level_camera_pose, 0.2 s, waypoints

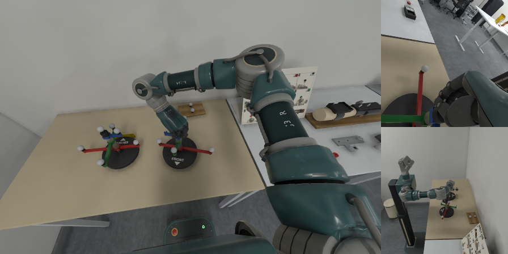R -46 448 317, 2 100 0, 80 -1 -60, 0, tips 28 51 118, 25 57 125, 6 56 125, -10 43 56, -22 42 51. Base. Head -8 52. Camera 632, 0 79 61, 100 0 0
R488612329502600500580499440000t500500500i500500500m500500500r500500500l500500500 B500500500 E500500

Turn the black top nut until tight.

R488607330501600501578500437009t490479505i500507499m500510499r501497504l500499504
